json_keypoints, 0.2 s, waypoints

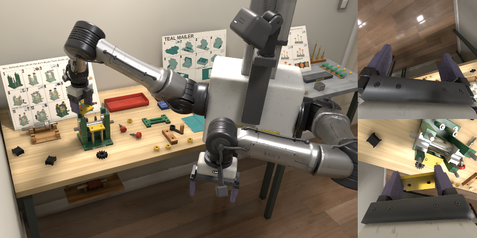R -87 -672 212, 0 1 -100, -93 36 0, 63. L 440 -87 359, 0 0 -100, 0 -100 0, 94. Base. Camera 1180 -94 1043, -83 -11 -54, -17 98 7
{"right": {"points": [-86.8, -672.8, 332.0, -48.1, -687.2, 211.9, -125.4, -657.0, 212.1]}, "left": {"points": [440.1, -87.1, 479.1, 440.1, -144.2, 359.1, 439.9, -30.2, 359.0]}, "base": [0.0, 0.0, 0.000]}

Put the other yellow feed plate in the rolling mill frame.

{"right": {"points": [-147.6, -679.3, 332.0, -116.7, -698.2, 211.9, -178.3, -659.2, 212.1]}, "left": {"points": [440.0, -87.0, 479.3, 440.1, -144.0, 359.3, 439.9, -30.0, 359.3]}, "base": [0.0, 0.1, 0.000]}
